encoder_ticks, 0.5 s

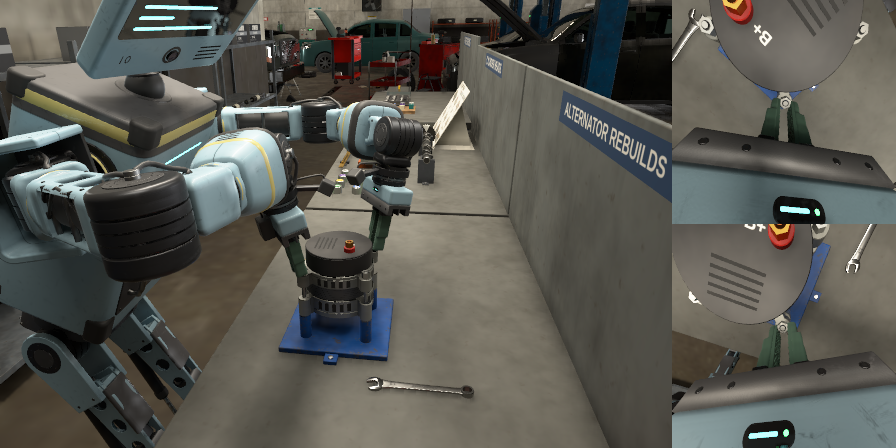R joints 123 43 -94 130 87 -81 59, 399 -129 999, 18 10 -98, 50 -87 0, 12. L joints 115 6 -87 67 102 -94 -89, 531 -12 999, -17 -10 -98, -51 86 0, 12. Torso joints 435. Base. Camera 569 -885 1397, -12 92 -38, 99 12 -2
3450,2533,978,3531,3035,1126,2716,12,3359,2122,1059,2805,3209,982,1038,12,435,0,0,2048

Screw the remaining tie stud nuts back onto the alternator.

3457,2445,973,3508,3028,1025,3277,0,3366,2033,1048,2697,3178,886,509,0,436,0,0,2048
